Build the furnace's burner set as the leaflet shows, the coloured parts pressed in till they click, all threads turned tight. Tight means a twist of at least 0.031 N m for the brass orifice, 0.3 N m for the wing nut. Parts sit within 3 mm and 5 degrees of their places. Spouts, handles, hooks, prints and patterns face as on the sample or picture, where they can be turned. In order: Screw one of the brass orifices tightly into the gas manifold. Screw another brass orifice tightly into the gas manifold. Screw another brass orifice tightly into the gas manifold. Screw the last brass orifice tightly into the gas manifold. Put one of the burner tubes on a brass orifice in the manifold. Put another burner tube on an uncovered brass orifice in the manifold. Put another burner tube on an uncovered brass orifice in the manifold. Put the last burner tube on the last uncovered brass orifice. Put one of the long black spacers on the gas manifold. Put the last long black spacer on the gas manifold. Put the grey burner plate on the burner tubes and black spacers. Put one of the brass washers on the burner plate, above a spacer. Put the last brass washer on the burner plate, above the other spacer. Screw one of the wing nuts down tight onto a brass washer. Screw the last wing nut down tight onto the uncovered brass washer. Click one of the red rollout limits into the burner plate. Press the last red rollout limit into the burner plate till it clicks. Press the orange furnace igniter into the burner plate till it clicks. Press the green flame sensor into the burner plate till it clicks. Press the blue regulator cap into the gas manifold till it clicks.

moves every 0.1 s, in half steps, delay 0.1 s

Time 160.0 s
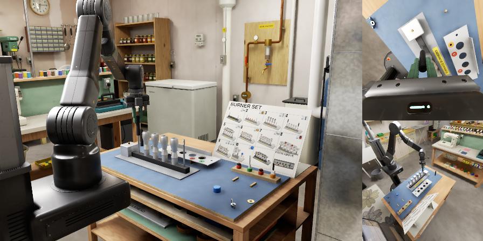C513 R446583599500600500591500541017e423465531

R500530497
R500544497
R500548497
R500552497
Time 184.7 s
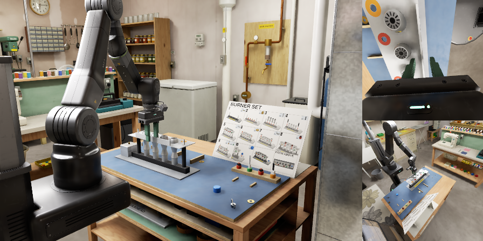C513 R466595567500600500434500425036e435461523

R500482497
R503468500
R516464503
R535466509500498500500
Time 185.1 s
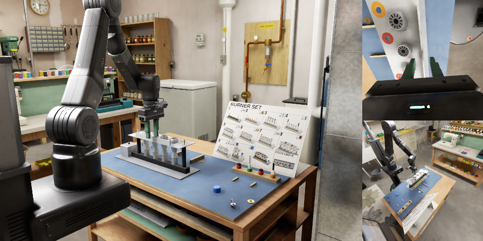C513 R466591567500600500434500425036e434459520

R561476518
R583486526500496500500
R596498530
R600508531501496498500
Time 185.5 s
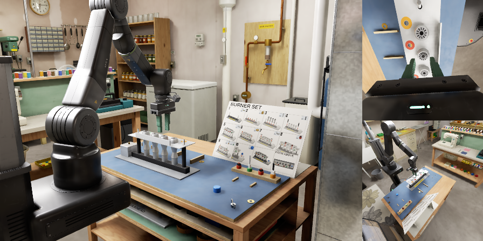C513 R484586572499600500436499423036e442462522

R599518529501496498500
R596526530500496500500
R591538529
R586548526501496498500
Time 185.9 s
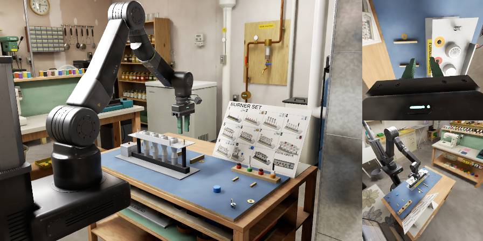C513 R503591579499600500438499421036e452470528

R577560524
R567572521500498497500
R546578514
R528576508501498498500
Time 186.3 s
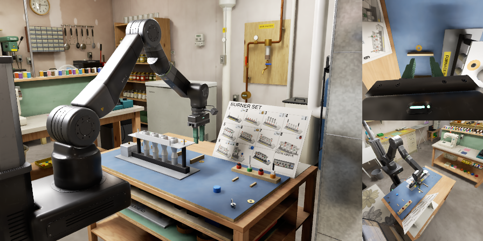C513 R519606584500600499440499420036e465484537

R510560503
R503542500
R498520499
hold
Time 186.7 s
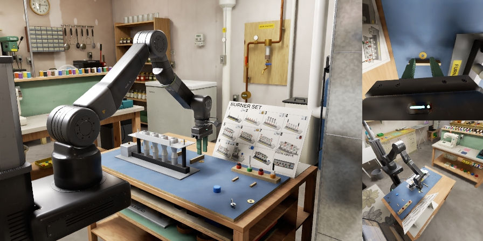C513 R521618585500600500440500420036e470493542

hold
hold
R498510499500504500500
R497524500500508500500
R496536499500512500500
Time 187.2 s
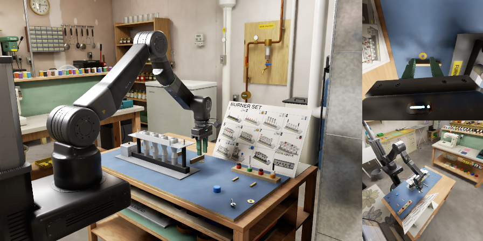C513 R521619585500600500439500420036e471494543

R496538499500512500500
R497532500
R498522499500502500500
R498510499
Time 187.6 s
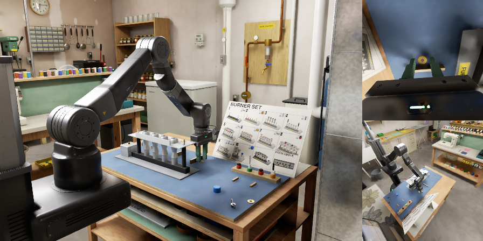C513 R521627585500600500434500425036e473500546

hold
hold
R498500499500500500483
hold
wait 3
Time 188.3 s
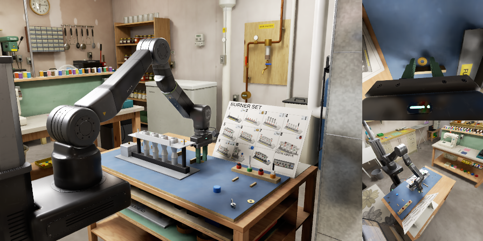C513 R521628585500600500434500425029e473500546

hold
R500490497
R500470497500500500496
R497444495
